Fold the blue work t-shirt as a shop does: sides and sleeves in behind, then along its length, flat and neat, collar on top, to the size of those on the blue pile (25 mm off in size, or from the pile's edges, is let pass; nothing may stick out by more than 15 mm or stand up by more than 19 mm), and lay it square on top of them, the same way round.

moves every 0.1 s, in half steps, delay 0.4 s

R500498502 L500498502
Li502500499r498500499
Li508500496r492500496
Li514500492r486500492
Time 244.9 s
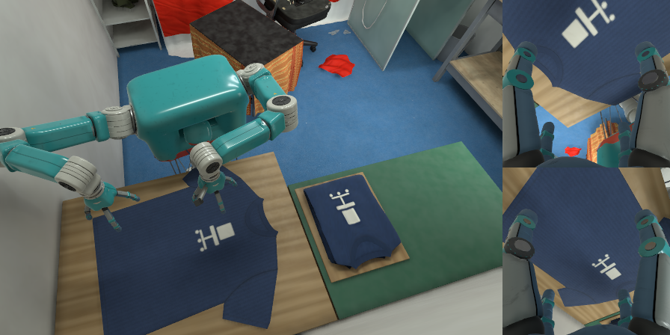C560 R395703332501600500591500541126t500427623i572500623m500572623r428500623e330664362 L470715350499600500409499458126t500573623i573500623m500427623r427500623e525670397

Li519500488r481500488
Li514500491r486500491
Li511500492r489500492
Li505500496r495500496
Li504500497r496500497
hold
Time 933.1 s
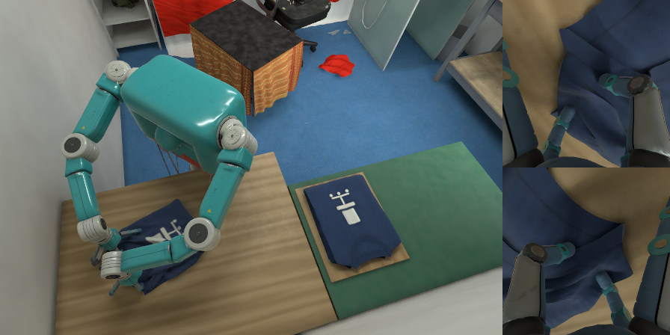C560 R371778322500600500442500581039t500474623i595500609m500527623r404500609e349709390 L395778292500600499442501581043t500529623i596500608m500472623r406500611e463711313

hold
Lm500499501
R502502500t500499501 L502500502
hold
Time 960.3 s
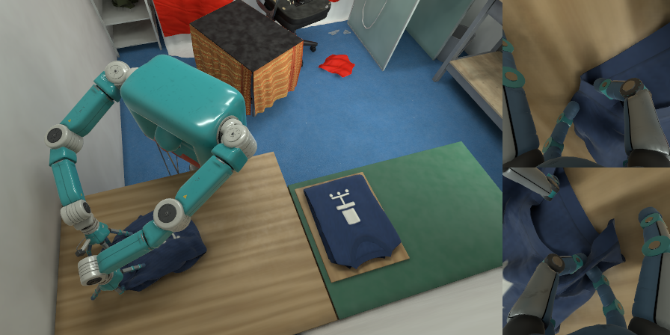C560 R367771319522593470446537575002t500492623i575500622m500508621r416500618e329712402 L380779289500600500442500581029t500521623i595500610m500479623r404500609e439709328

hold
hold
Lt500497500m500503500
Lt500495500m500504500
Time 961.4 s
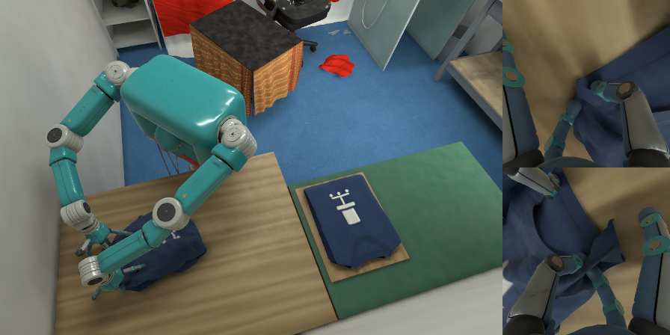C560 R367771319522593470446537575002t500492623i575500622m500508621r416500618e329712402 L380780289500600500442500581019t500516623i595500610m500483623r404500609e438710329

L503504504t500495500m500504500
Lt500495500m500505500
L504502501t500495500m500505500
Lt500500499m500505500
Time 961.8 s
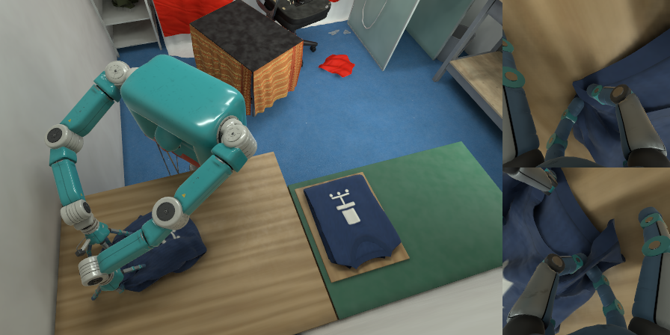C560 R367771319522593470446537575002t500492623i575500622m500508621r416500618e329712402 L380780289500600500442500581008t500509623i595500610m500488623r404500609e438710329

Lt500500499m500506499
Lt500491496i501500499m500510495
Lt500478487i499500501m500525481r503500503
Lt500469475i496500503m500536464r505500504
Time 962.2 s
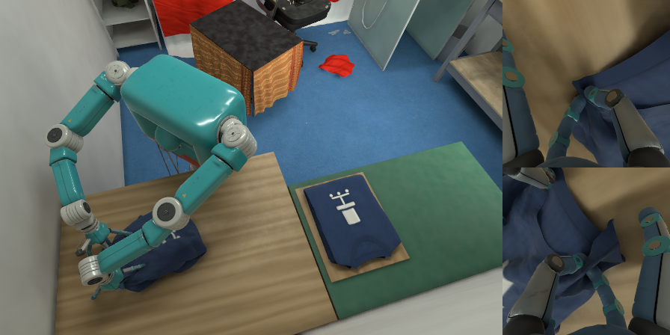C560 R367771319522593470446537575002t500492623i575500622m500508621r416500618e329712402 L380779289500600500442500581002t500506624i595500610m500490624r404500609e438710329

L502502502t500467470i494500505m500540456r505500504
Li494500504r505500504
Li495500504r505500504
Li494500504r505500504
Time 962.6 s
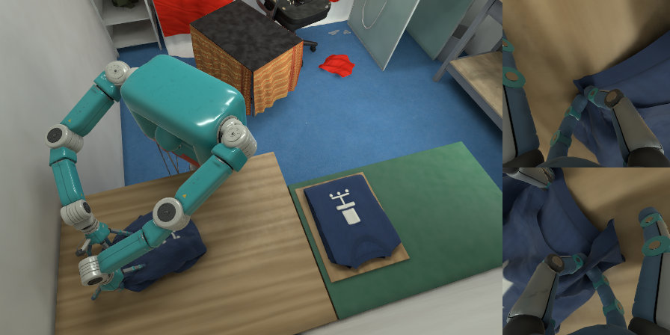C560 R367771319522593470446537575002t500492623i575500622m500508621r416500618e329712402 L380780289500600500442500581000t500506624i595500610m500492624r404500609e438710329

Li494500504r506500504
L502504502i496500502r504500503
Li496500502
L502502502i497500502r502500501
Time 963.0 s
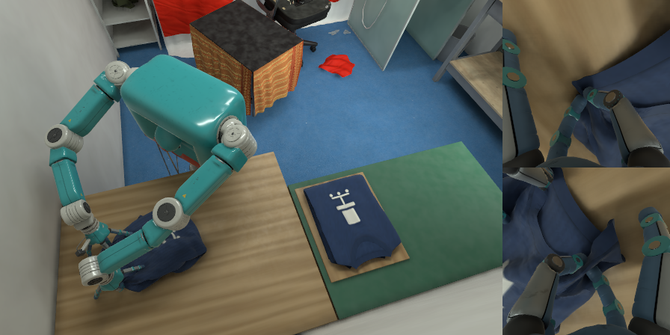C560 R367771319522593470446537575002t500492623i575500622m500508621r416500618e329712402 L380780289500600500442500581000t500505624i588500615m500492623r411500615e438710329

Li495500502r501500500
Li496500502
Li498500501r503500502
Li497500501r505500503
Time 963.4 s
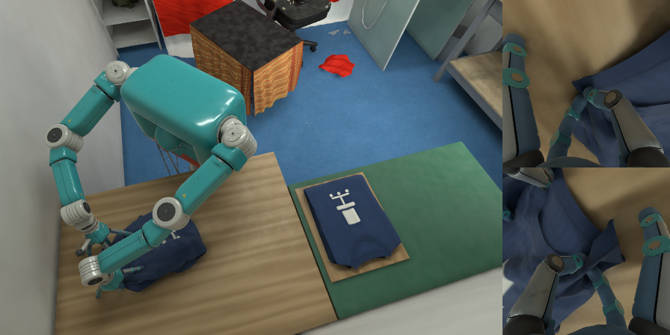C560 R367771319522593470446537575002t500492623i575500622m500508621r416500618e329712402 L380780289500600500442500582000t500505624i582500619m500492623r415500617e438710329

hold
Lr502500501
Lr502500501
hold
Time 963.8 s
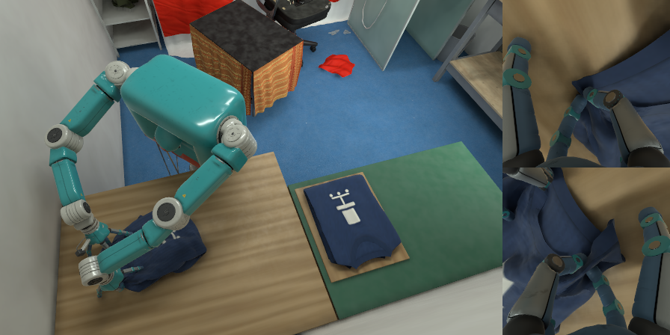C560 R367771319522593470446537575002t500492623i575500622m500508621r416500618e329712402 L380780289500600500442500582000t500505624i578500621m500492623r416500618e438710329

Lr502500501
Lr502500501
hold
Lr502500501
hold
Lr502500501
hold
Lr502500501
hold
L502500502500500502500
R502494500502500502500 L502494502r502500501
R502490502505500503500 L504484501505498503500
R505486503505500503500 L504474501507498505500r502500501
R507482505507500505500 L507464503509500507500
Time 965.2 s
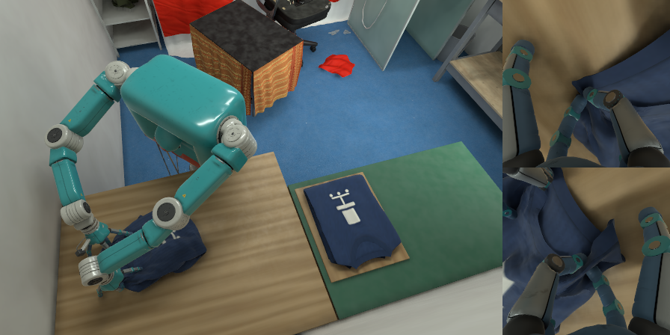C560 R367771319522593470446537575002t500492623i575500622m500508621r416500618e329712402 L380780289500600500442500582000t500505624i575500622m500492623r420500620e438710329

R509478505507500505500 L507460505509500509500
R511476506505500503500 L511460504509500507500r501500500
R511476508502500502500 L511460506509500505500
R511476508502502502500 L513460508507500505500r501500500
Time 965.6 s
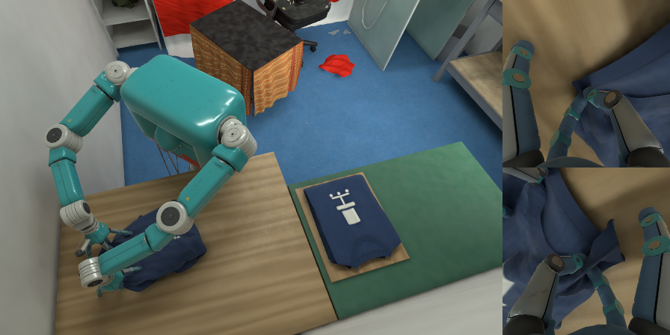C560 R368768319519595474445532577002t500492623i575500622m500508621r416500618e330710400 L381775289496600505442494581000t500505624i575500622m500492623r422500621e444708324

R518474509502500502500 L518462509505500503500r502500501
R522472511502500502500 L522464511507500503500
R520472513502500502500 L522462513507500503500
R520470513502500502500 L526464514507500503500
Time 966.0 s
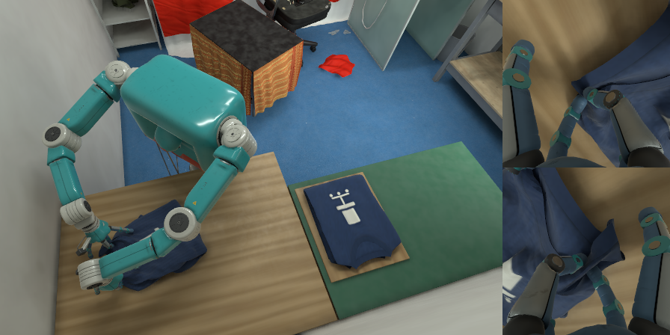C560 R369764321517596476444529578002t500492623i575500622m500508621r416500618e331707400 L382767290492599510442487581000t500505624i575500622m500492623r423500621e449706319

R524470515502500502500 L529466516505500505500
R526470514502500502500 L531468518505500505500
R526470514502500502500 L531470518507500503500
R524474513502500502500 L528476514506500501500
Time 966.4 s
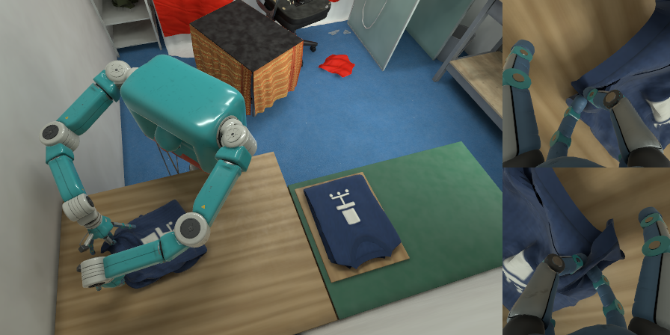C560 R373759323516596478444527578002t500492623i575500622m500508621r416500618e331704399 L387760292490598514443483580000t500505624i575500622m500492623r425500622e457703314

R520480511 L524480511504500501500
R513484508 L516486510502500502500
R509488507 L509492507
L505496503
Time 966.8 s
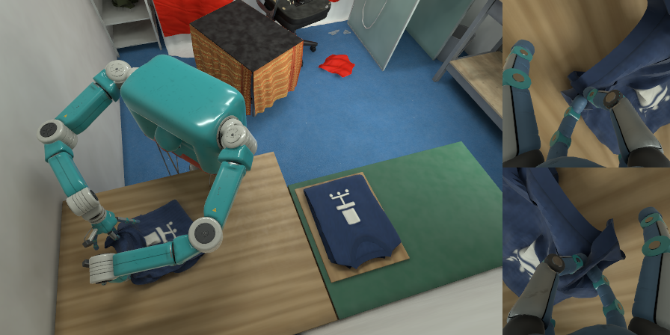C560 R379753326515597479443525578002t500492623i575500622m500508621r416500618e331700398 L393753295486597518443478579000t500505624i575500622m500492623r425500622e468702310

hold
hold
hold
hold
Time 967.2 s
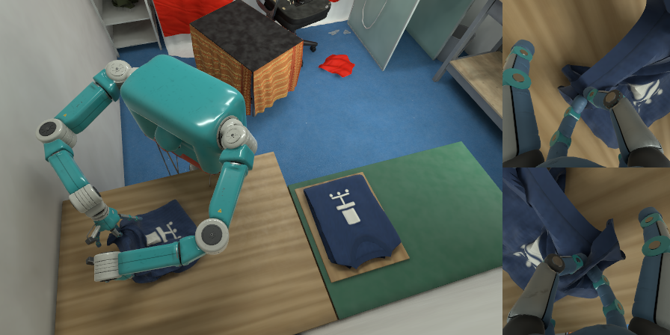C560 R381751327514597480443525579002t500492623i575500622m500508621r416500618e332699397 L396751297486597519443476579000t500505624i575500622m500492623r425500622e473701308

R503496504 L505494503
R507494505 L507490505
R511490506 L511486508
R516486510502500502500 L518482511
R520482515 L524478515
R527480518 L529472520
R532476522 L534468523502500500500
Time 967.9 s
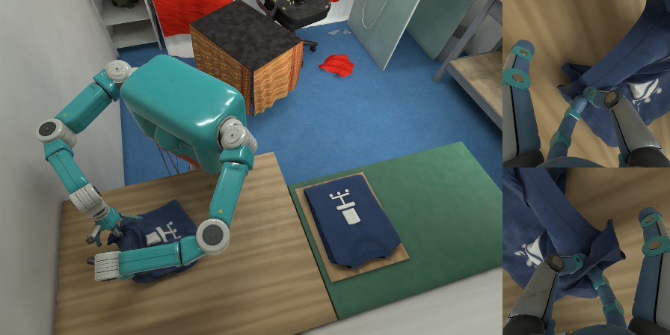C560 R382750328514597480443525579002t500492623i575500622m500508621r416500618e332698397 L396751297486597519443476579000t500505624i575500622m500492623r425500622e473701308

R536474523 L538464527
R540472524502502502500 L543462528
R542472526 L545462530
R543472528502500502500 L547464531
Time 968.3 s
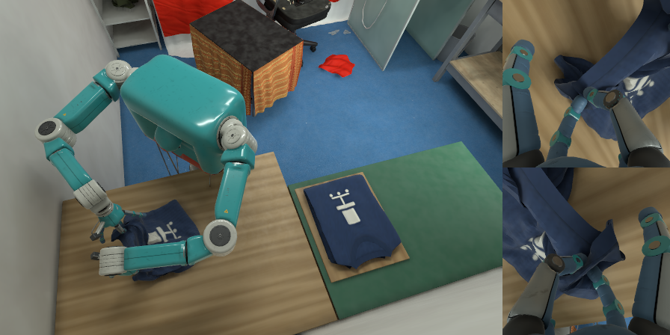C560 R386747330514597481443523579002t500492623i575500622m500508621r416500618e332697396 L401746300486597519443476579000t500505624i575500622m500492623r425500622e479699307

R541474528e513494492 L547466531502500500500
R540474526 L547468529
R540474526502500502500 L547470531
R543474528 L547470533
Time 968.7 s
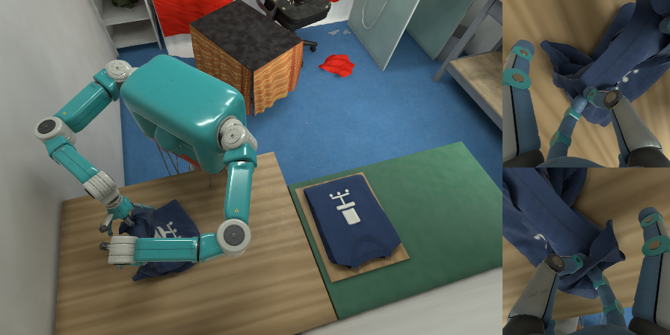C560 R394742335513597482444522580002t500492623i575500622m500508621r416500618e335693395 L410739306486597519443476579000t500505624i575500622m500492623r425500622e489696306

R545476530 L547472533
R543478528 L547472531
R541478528 L547474531
R543478528 L549474533
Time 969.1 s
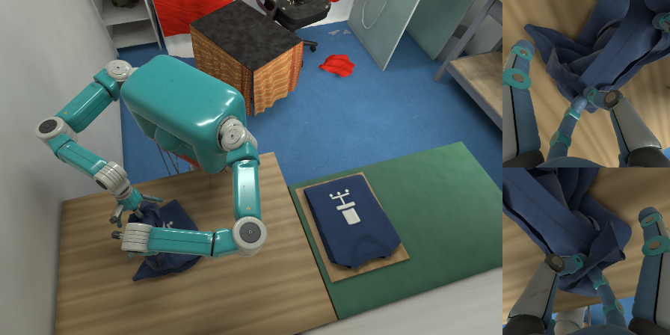C560 R403737341512598483443521580002t500493623i575500622m500508621r416500618e338691393 L420732313486597520443476579000t500505624i575500622m500492623r425500622e499692306

R543480530 L550476535
R543480530 L550476535
R543480530 L550478535
R543480528 L550480535
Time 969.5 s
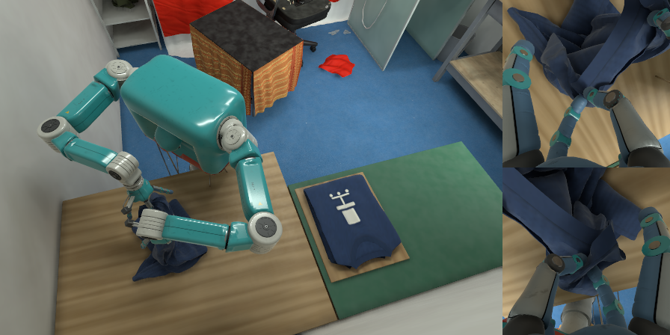C560 R412732347512598484443520580002t500493623i575500622m500508621r416500618e343688390 L430727319485597519443476579000t500505624i575500622m500492623r425500622e509689308

R540482526 L547482533502500500500
R536484525 L541484530
R530486522 L534486525
R523490517 L527488520
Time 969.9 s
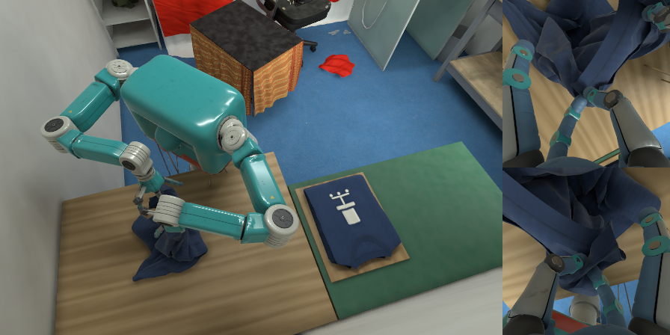C560 R422728354512598484443520580002t500493623i575500622m500508621r416500618e348685388 L441722327485597519444476579000t500505624i575500622m500492623r425500622e520685311

R518492513 L523492517
R514494510 L516494512
R509494507 L509494507
L505496503
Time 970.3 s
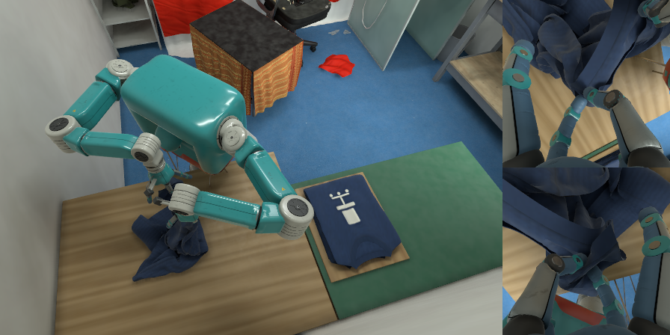C560 R430725359512598484443520580002t500493623i575500622m500508621r416500618e355682386 L451719334485597520444475579000t500505624i575500622m500492623r425500622e530680317

hold
hold
hold
hold
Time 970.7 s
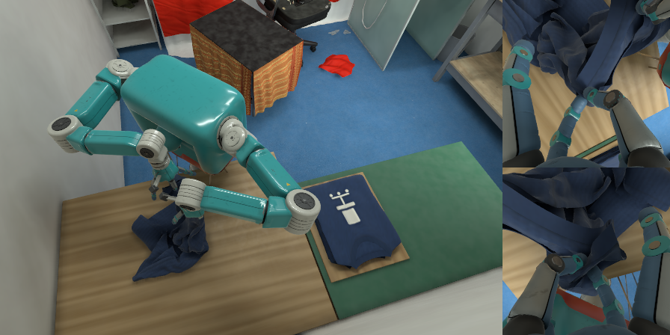C560 R433724361512598484443520580002t500493623i575500622m500508621r416500618e356681386 L454718336486597520444475579000t500505624i575500622m500492623r425500622e532679319

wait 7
R500498502498502500500 L498498500 B500500501
B500500503
B500500505
R498498502 L500498502 B500500507
L499496504500502500500 B500500508
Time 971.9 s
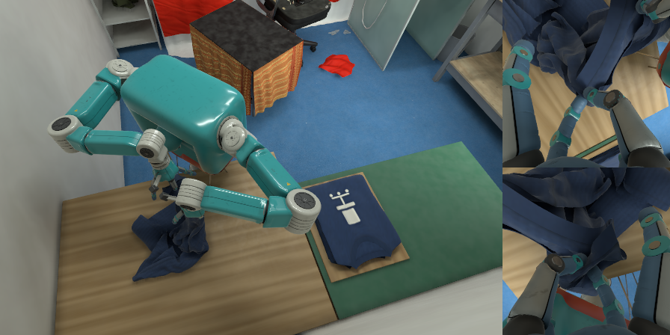C560 R433724361512598484443520580002t500493623i575500622m500508621r416500618e356681386 L454718336486597520444475579000t500505624i575500622m500492623r425500622e533679319

R498496502500502500500 L496496503 B500500509
R496496501 L494498499500502500500 B500501510
R494498503500502500500 L492498499500502500500 B500501511
R494498503500504500500 L492498499500504500500 B500502512
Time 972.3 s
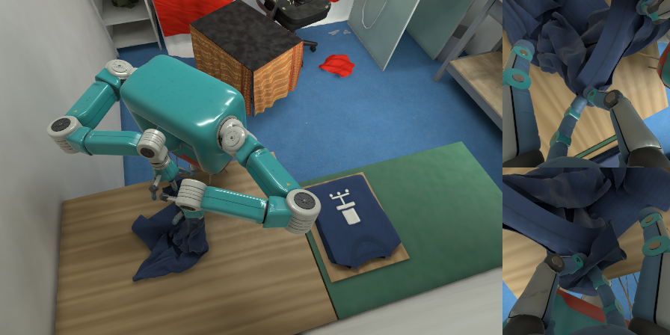C560 R433724361512598483443521580002t500493623i575500622m500508621r416500618e356681385 L454718336485597520443475578000t500505624i575500622m500492623r425500622e533679319

R492496503500506500500 L490496500500504500500 B500502513
R492496501 L488496498500504500500 B500503514
R492498501500504500500 L486498498498504500500 B500503515
R490498501500506500500 L486498498498506500500 B500504516
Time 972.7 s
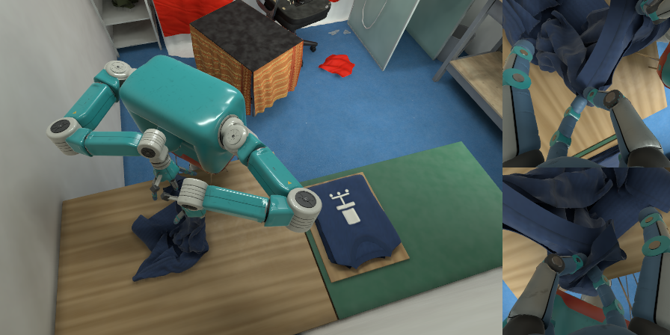C560 R433724361512598483442521579002t500493623i575500622m500508621r416500618e356681383 L455718336485597520442475578000t500505624i575500622m500492623r425500622e534680321

R488498502500506500500 L485496496500506500500 B500505517
R488498502500506500500 L483496496500506500500 B500505518
R488496502500506500500 L481498497500506500500 B500506518
R486496502500508500500 L481498497500506500500 B500507519
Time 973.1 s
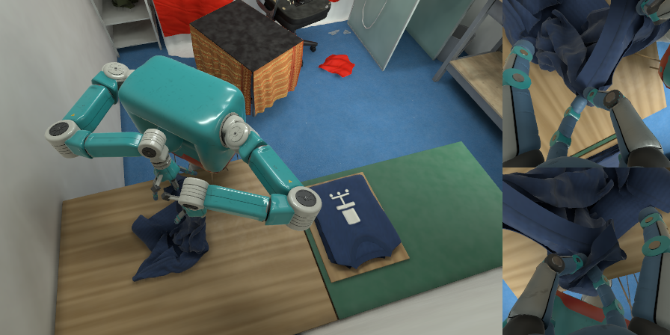C560 R434724361512598484441521578002t500493623i575500622m500508621r416500618e356681381 L455718336485597519442476577000t500505624i575500622m500492623r425500622e534681322

R486496502500508500500 L479498497500508500500 B500508520
R486498502500508502500 L477498497500508500500 B500508520
R484498502500508500500 L477498495500508500500 B499509520
R484498502500508500500 L477498495500508500500 B499510521
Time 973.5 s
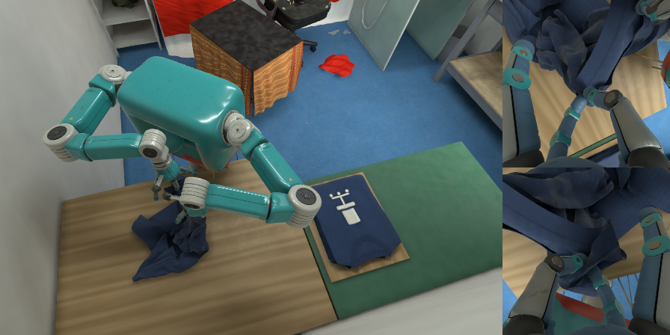C560 R434724361513598484441521578002t500493623i575500622m500508621r416500618e356681377 L456718336485597519441476577000t500505624i575500622m500492623r425500622e534683324

R484496504500508500500 L477496497498508500500 B500511524
R486498504500508500500 L479496497498508502500 B500512523
R482498501500510500500 L473498494500508502500 B499513521
R478496501500510500500 L471498494500510500500 B499514523
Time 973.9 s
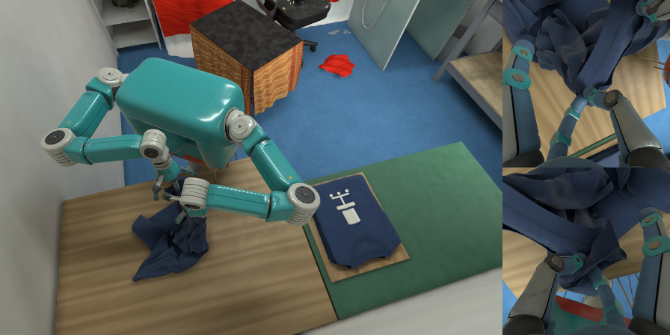C560 R434724361512598484441520578002t500493623i575500622m500508621r416500618e356681373 L456718336485597520441475577000t500505624i575500622m500492623r425500622e534684327

R482496505500508500500 L473496498500510500500 B499515525
R484498502500508500500 L475496496500510500500 B499516523
R480498503500510500500 L473498494500508500500 B498517524
R481496505500510500500 L471498496498508500500 B498518524
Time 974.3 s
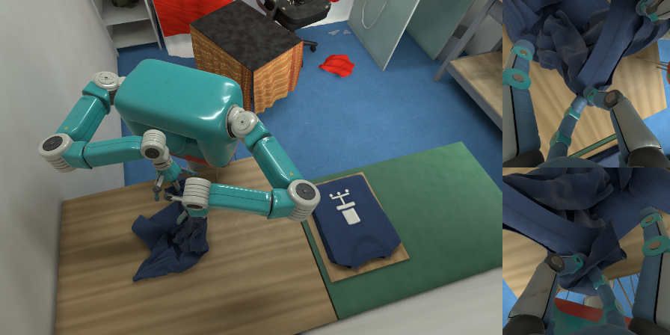C560 R434724361512598484441520578002t500493623i575500622m500508621r416500618e356681368 L457718336485597519441475576000t500505624i575500622m500492623r425500622e534686330

R482496505500510500500 L473496498498510500500 B498519527
R484498502500510500500 L477496495500510500500 B499520524
R480498501500510500500 L473498494500510500500 B498521523
R478498501500510500500 L469498493500510500500 B498522521
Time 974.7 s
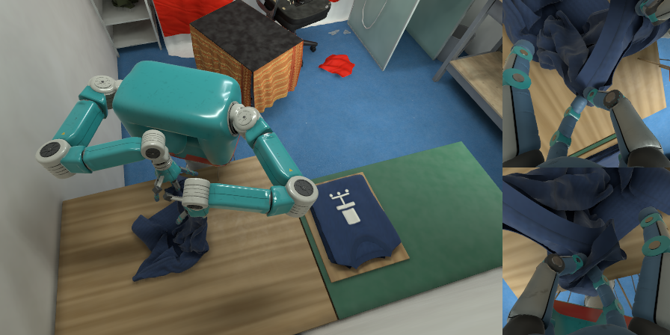C560 R434724361513598484440520578002t500493623i575500622m500508621r416500618e356681362 L457718336485597520441475576000t500505624i575500622m500492623r425500622e533687334

R477496506500510500500 L467498497500510500500 B498523525
R483496507500510502500 L475496498500508500500 B498524523
R482498503500510500500 L473498494500510500500 B498525521
R481498505500508500500 L471496496498510500500 B497526523
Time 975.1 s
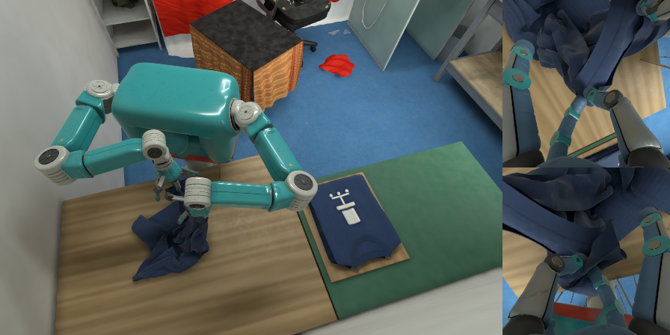C560 R435724360513598484440520578002t500492623i575500622m500508621r416500618e357681356 L457718336485597519440475577000t500505624i575500622m500492623r425500622e533687338

R482496505500508500500 L473496498498508500500 B497527520
R482496505500510500500 L475498498500510500500 B497528525
R486498502500508500500 L479498497500508500500e476492491 B497529523
R484498500500508500500e488508500 L475498496500508500500 B497530519
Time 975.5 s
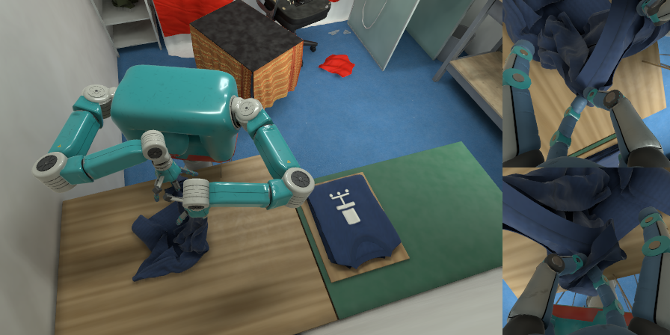C560 R435724360513598484440520577002t500492623i575500622m500508621r416500618e359681350 L457718336485597520440475576000t500505624i575500622m500492623r425500622e532688342

R481496505500510500500 L473496498500508500500 B497531520
R483498507500510500500 L475498498500508500500 B497532518
R484496504500508500500 L477496497498508500500 B497533518
R484496504500508500500 L477496497500508500500 B497534517
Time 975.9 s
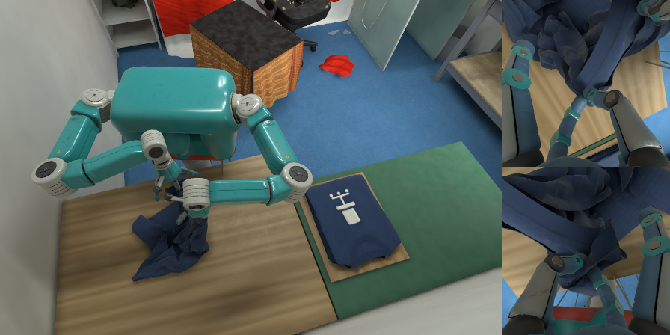C560 R435724360513598484440520577002t500492623i575500622m500508621r416500618e360680345 L457718336485597519440476576000t500505624i575500622m500492623r425500622e531687345

R486496504500508500500 L479498497500508500500 B496535515
R486498504500508500500 L478498499500508500500 B496536514
R486498504500506500500 L482496501500506500500 B496536519
R492498503500504500500 L488498500500504500500 B496537515
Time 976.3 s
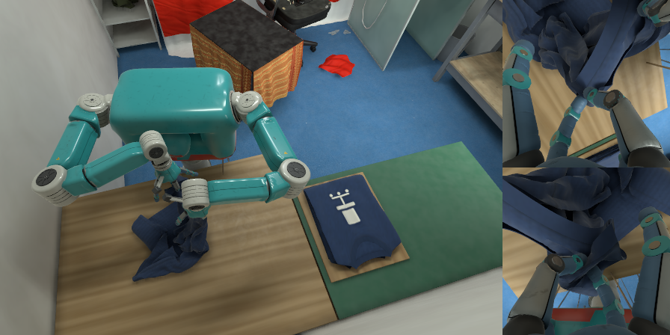C560 R435724360513598484440520578002t500492623i575500622m500508621r416500618e362681340 L457718335485597519440476577000t500505624i575500622m500492623r425500622e530687349

R490498501500506500500 L485498496500506500500 B496538512
R487496506498506500500 L482496501498506500500 B496538513
R489496506500506500500 L486496500498506500500 B496539510
R490496503500506500500 L486498498500506500500 B495540509
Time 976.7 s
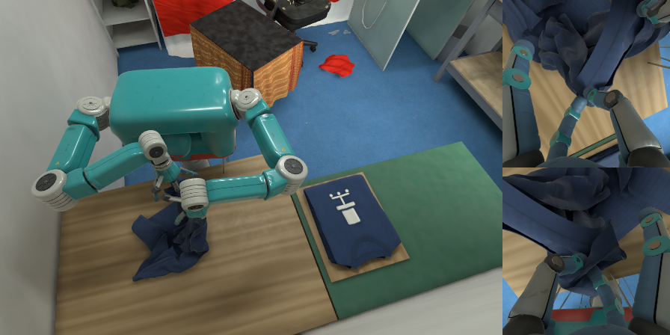C560 R434724360513598484441520578002t500492623i575500622m500508621r416500618e364681336 L456718335485597519441476577000t500505624i575500622m500492623r425500622e528686351

R492498503 L488498500 B495540509
R494498503500502500500 L490496501500502500500 B495540510
R496498503 L496496501500502500500 B496541507
R494496503500504500500 L492498501500504500500 B495541506
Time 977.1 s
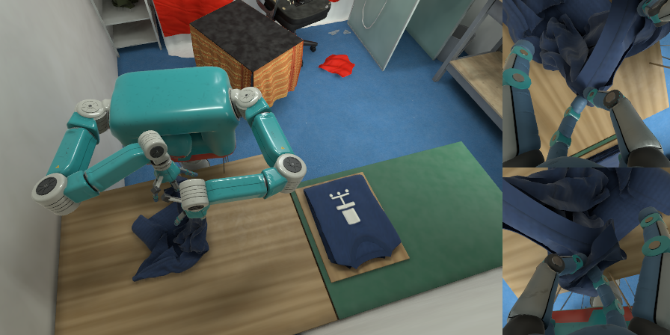C560 R434724360512598484442520579002t500492623i575500622m500508621r416500618e365681333 L456718335485597519442476578000t500505624i575500622m500492623r425500622e526686352

R494496503 L490498500
R492496503500504500500 L488496502500504500500 B495542502
R496498503 L496496503500502500500
hold
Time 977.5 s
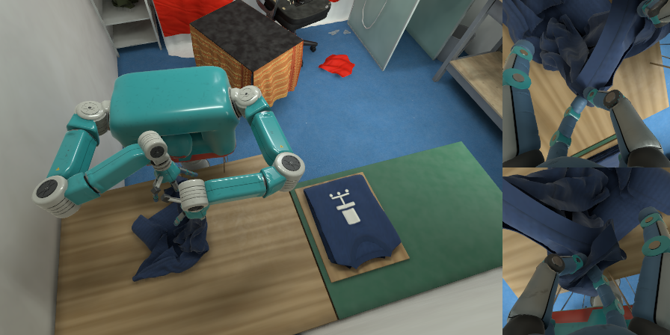C560 R434724360513598484441520578002t500492623i575500622m500508621r416500618e367681331 L456718335485597519441476577000t500505624i575500622m500492623r425500622e527686354

R498498502 L498498500
hold
hold
hold
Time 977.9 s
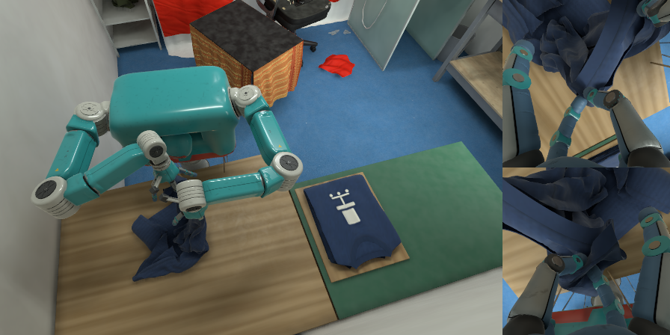C560 R433724360512598484443520580002t500492623i575500622m500508621r416500618e366680330 L455718335486597520443476579000t500505624i575500622m500492623r425500622e525686354

L498496502
hold
hold
hold
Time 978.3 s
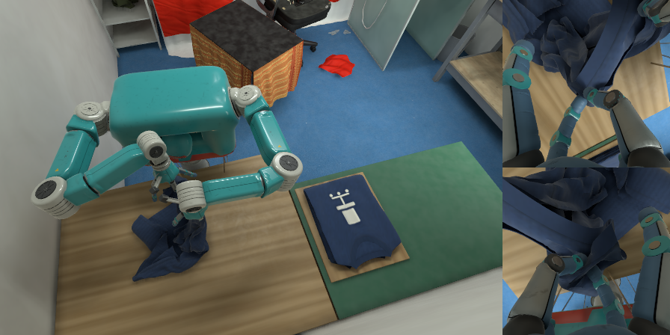C560 R433724360512598484443520580002t500492623i575500622m500508621r416500618e366681330 L455718334486597520443475578000t500505624i575500622m500492623r425500622e525686354

B500500500
hold
hold
R507496503500498500500e499474504 L507496507500498500500
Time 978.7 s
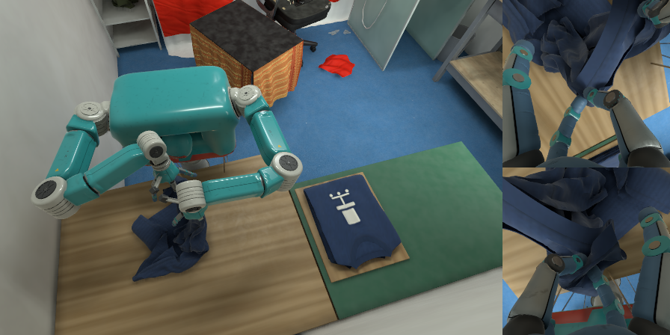C560 R433724360512598484443520580002t500492623i575500622m500508621r416500618e366681330 L454718334486597520443475578000t500505624i575500622m500492623r425500622e525686353

R503494508e492436511
R498496500500502500500e489416518 L500498502500500500500
R496498499e489412524 L495500497
Re492416527
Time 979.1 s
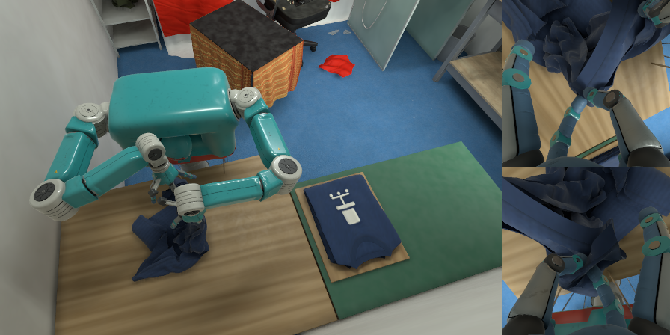C560 R433725358512598484443520580002t500492623i575500622m500508621r416500618e365681330 L454718333486597520443475578000t500505624i575500622m500492623r425500622e524686352

R498496502e497418533
Re502420538 L498496502
R498496500e504424542
Re509428545
